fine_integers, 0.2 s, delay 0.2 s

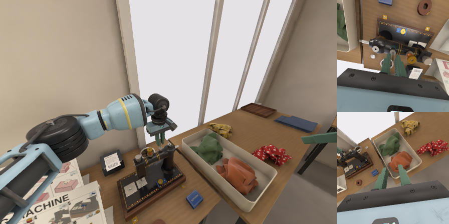R 376 -409 1250, 66 17 -73, 24 -97 -1, 30. L 544 49 1080, 1 0 -100, -55 83 -1, 13. Base. Camera 117 1 1464, 89 2 -45, 2 -100 0
37577,-40910,125002,-28131,-3417,-11077,2960,54392,4903,108004,-9028,30013,-98,1290,0,0,0

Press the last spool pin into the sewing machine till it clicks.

37570,-40902,124898,-28141,-3418,-11049,2960,54354,4843,109052,-9025,30023,-43,1432,3,-6,-1
